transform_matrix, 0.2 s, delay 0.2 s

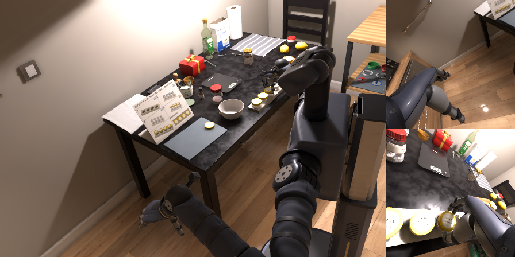R 353 -741 809, 1 -1 -100, 65 -76 1, 53, tips 15 13 124, 24 81 125, 6 81 125, -10 42 56, -22 42 51. L 431 399 1028, 0 0 -100, -99 17 0, 96, tips 15 12 123, 21 -106 124, 4 -106 125, -13 -107 122, -28 -104 102. Base. Camera -2 894 1875, 38 -69 -61, -92 -37 -15
right matrix: 0.756 0.655 0.009 0.353 0.655 -0.756 -0.007 -0.741 0.002 0.012 -1.000 0.809; gripper: 0.053; thumb: 0.015 0.013 0.124; index: 0.024 0.081 0.125; middle: 0.006 0.081 0.125; ring: -0.010 0.042 0.056; little: -0.022 0.042 0.051
left matrix: -0.170 -0.985 0.001 0.431 -0.985 0.170 0.000 0.399 0.000 -0.001 -1.000 1.028; gripper: 0.096; thumb: 0.015 0.012 0.123; index: 0.021 -0.106 0.124; middle: 0.004 -0.106 0.125; ring: -0.013 -0.107 0.122; little: -0.028 -0.104 0.102
base: 0.000 0.000 0.000

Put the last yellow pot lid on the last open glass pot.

right matrix: 0.756 0.655 0.009 0.353 0.655 -0.756 -0.007 -0.742 0.002 0.011 -1.000 0.843; gripper: 0.067; thumb: 0.015 0.005 0.124; index: 0.024 0.087 0.125; middle: 0.006 0.087 0.125; ring: -0.010 0.041 0.063; little: -0.021 0.040 0.057
left matrix: -0.170 -0.985 0.001 0.431 -0.985 0.170 -0.001 0.399 0.001 -0.001 -1.000 1.028
